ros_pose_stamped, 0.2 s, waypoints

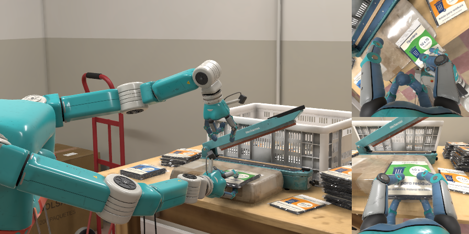R 664 154 71, 64 75 -14, 48 -54 -70, 38, tips 0 -25 123, 26 0 123, 0 26 123, -26 0 123. L 651 201 197, 23 18 -96, 75 -66 5, 47, tips 0 33 123, 73 0 123, 0 -28 123, 17 0 79. Camera 432 -1568 569, 4 98 -17, 100 -5 -2
right_pose: {position: {x: 0.6640, y: 0.1536, z: 0.0705}, orientation: {x: -0.755, y: -0.031, z: -0.447, w: 0.479}}
right_gripper: {position: 0.0380}
right_thumb: {thumb_x: 0.0000, thumb_y: -0.0250, thumb_z: 0.1230}
right_index: {index_x: 0.0263, index_y: 0.0000, index_z: 0.1233}
right_middle: {middle_x: 0.0000, middle_y: 0.0264, middle_z: 0.1233}
right_ring: {ring_x: -0.0263, ring_y: 0.0000, ring_z: 0.1233}
left_pose: {position: {x: 0.6509, y: 0.2009, z: 0.1971}, orientation: {x: -0.900, y: -0.409, z: -0.145, w: 0.036}}
left_gripper: {position: 0.0474}
left_thumb: {thumb_x: 0.0000, thumb_y: 0.0325, thumb_z: 0.1231}
left_index: {index_x: 0.0734, index_y: 0.0000, index_z: 0.1228}
left_middle: {middle_x: 0.0000, middle_y: -0.0282, middle_z: 0.1233}
left_ring: {ring_x: 0.0171, ring_y: 0.0000, ring_z: 0.0791}

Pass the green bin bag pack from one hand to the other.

right_pose: {position: {x: 0.6640, y: 0.1534, z: 0.0702}, orientation: {x: -0.755, y: -0.031, z: -0.447, w: 0.479}}
right_gripper: {position: 0.0294}
right_thumb: {thumb_x: 0.0000, thumb_y: -0.0200, thumb_z: 0.1230}
right_index: {index_x: 0.0213, index_y: 0.0000, index_z: 0.1233}
right_middle: {middle_x: 0.0000, middle_y: 0.0214, middle_z: 0.1233}
right_ring: {ring_x: -0.0214, ring_y: 0.0000, ring_z: 0.1233}
left_pose: {position: {x: 0.6510, y: 0.2008, z: 0.1970}, orientation: {x: -0.900, y: -0.409, z: -0.145, w: 0.036}}
left_gripper: {position: 0.0739}
left_thumb: {thumb_x: 0.0000, thumb_y: 0.0525, thumb_z: 0.1231}
left_index: {index_x: 0.0824, index_y: 0.0000, index_z: 0.1183}
left_middle: {middle_x: 0.0000, middle_y: -0.0452, middle_z: 0.1243}
left_ring: {ring_x: 0.0171, ring_y: 0.0000, ring_z: 0.0798}
